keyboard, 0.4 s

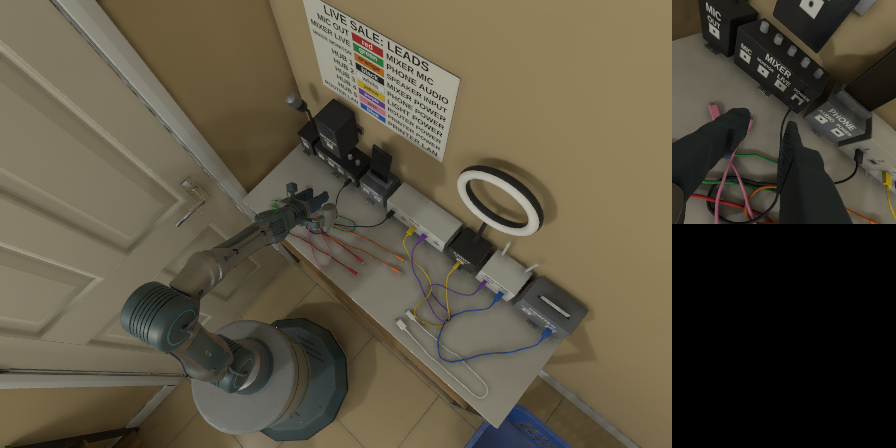R -194 1094 533, 45 64 62, 89 -23 -40, 40. Base. Camera 2046, -13 92 37, 99 14 0

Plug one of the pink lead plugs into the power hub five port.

> a9 f21 w16 i6 e7 l5
